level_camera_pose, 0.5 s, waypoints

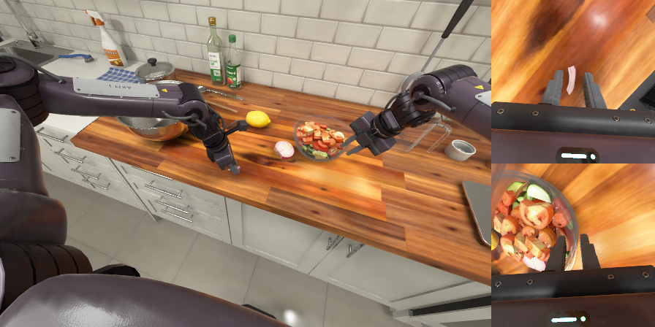R 320 468 459, -26 91 31, 57 41 -71, 19. L -38 537 441, 33 94 9, 25 0 -97, 28. Camera 556, 0 76 65, 100 0 0
R580617365474591531557541429019 L491634360533594509525500403028

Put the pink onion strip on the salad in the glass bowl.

R580617365474591531558540429012 L491635360533594509525500403028
